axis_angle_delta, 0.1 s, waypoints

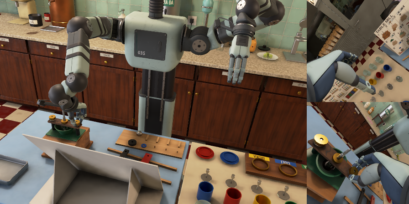R 466 -195 158, -1 -1 -100, -100 6 1, 17, tips 13 24 104, 21 55 105, 5 53 105, -8 34 53. L 438 343 445, 0 0 -100, -100 0 0, 81, tips 13 10 103, 18 -89 104, 3 -89 105, -11 -90 102. Base. Camera 1241 281 776, -84 -19 -51, -25 97 6

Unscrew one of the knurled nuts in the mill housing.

right position: 0.0 0.0 0.2; rotation: 0.00 0.00 1.00 27.5; gripper: 0.2; thumb: 0.2 2.1 -0.8; index: -0.3 -1.2 -0.4; middle: -0.1 -1.2 -0.5; ring: 0.0 0.0 -0.2
left position: 0.0 0.1 0.0; rotation: -0.06 -1.00 0.01 0.1
base: -0.1 -0.1 0.0
